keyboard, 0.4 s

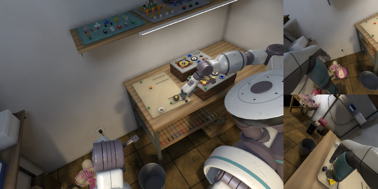R 197 886 837, -9 98 18, -89 0 -45, 14, tips 21 34 153, 23 82 155, 9 55 93. L -232 651 308, 0 100 0, 69 0 -72, 119, tips 21 14 152, 30 -130 154, 6 -130 154. Base. Camera 944, -11 69 72, 99 16 0

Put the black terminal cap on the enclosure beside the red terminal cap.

R> f12 w1
